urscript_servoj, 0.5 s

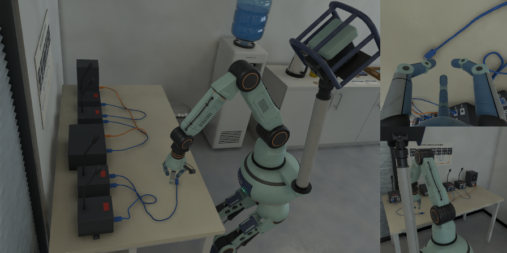R joints -4 22 113 -17 36 13, 420 -7 816, 0 -16 -99, 100 10 -2, 36, tips 0 -26 146, 23 13 147, -23 13 147. Torso joints 190. Base. Camera 833 1036 1821, -34 -77 -54, -94 31 14
servoj([-0.0766, 0.3864, 1.9746, -0.3043, 0.6328, 0.2273])
rq_move(190)
set_thumb([0.000, -0.026, 0.146])
set_index([0.023, 0.013, 0.147])
set_middle([-0.023, 0.013, 0.147])
set_torso([0.190])
set_base([0.000, 0.000, 0.0000])

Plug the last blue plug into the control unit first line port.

servoj([-0.0572, 0.4013, 2.0647, -0.2621, 0.5397, 0.4060])
